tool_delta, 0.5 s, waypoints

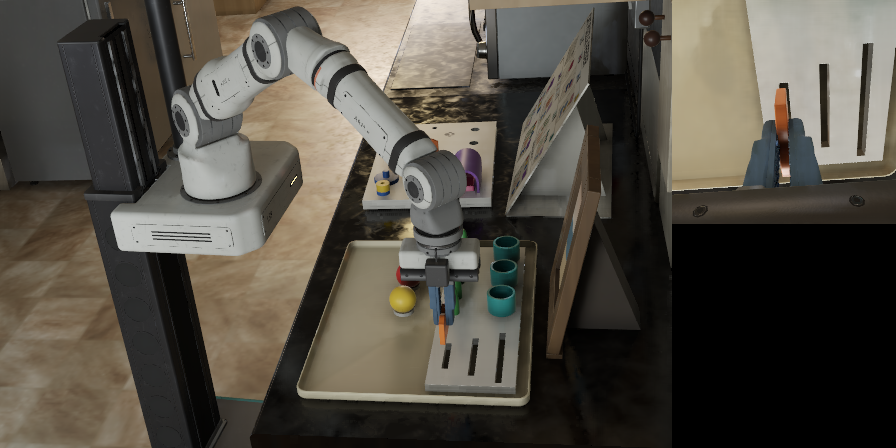R 63 855 1251, -1 100 -1, 98 1 -20, 7. Base. Camera 939, -5 48 88, 99 11 0

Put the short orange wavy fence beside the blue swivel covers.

R607475467501500526493
